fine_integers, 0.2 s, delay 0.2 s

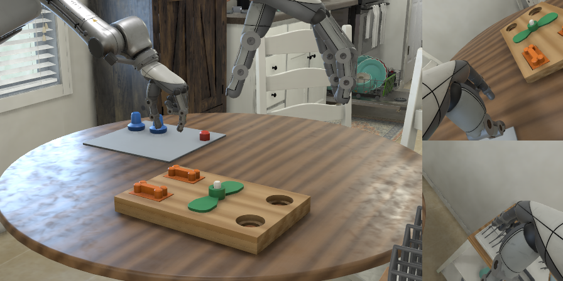R 562 -411 329, -1 0 -100, 87 -50 -1, 104, tips 9 -10 133, 25 112 135, 7 113 135, -11 113 131. L 621 264 103, 1 -1 -100, -70 72 -1, 26, tips 14 -22 134, 16 -80 136, 7 -47 80, -11 -43 71. Base. Camera 242 -993 470, 34 89 -30, 93 -36 -1
56178,-41084,32919,-27165,-15682,54,10370,876,-999,13307,2489,11225,13492,653,11268,13534,-1138,11308,13135,62051,26408,10267,-11799,29075,-119,2580,1383,-2162,13396,1623,-8042,13553,681,-4683,7959,-1063,-4325,7100,0,0,0

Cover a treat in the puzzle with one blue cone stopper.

56180,-41052,32925,-27175,-15686,65,10370,877,-993,13308,2491,11221,13493,655,11266,13535,-1140,11305,13136,61968,36145,10134,-12389,28912,62,2579,1364,-2159,13395,1619,-8023,13549,679,-4721,7893,-1065,-4303,7116,24,12,0
